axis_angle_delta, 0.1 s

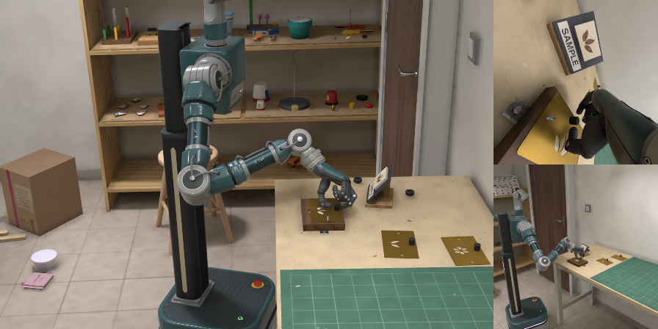R 507 -317 28, 15 -51 -85, 96 26 1, 15, tips 17 25 106, 17 68 108, 6 43 73, -10 40 64, -22 40 57. Base. Camera 820 -2098 960, -28 87 -40, 95 29 -4

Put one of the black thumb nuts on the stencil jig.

position: 0.0 0.0 0.4; gripper: 1.5; thumb: 0.0 0.0 0.0; index: 0.0 0.0 0.0; middle: 0.0 0.0 0.0; ring: 0.0 0.0 0.2; little: 0.0 0.0 0.2
base: 0.0 0.0 0.0
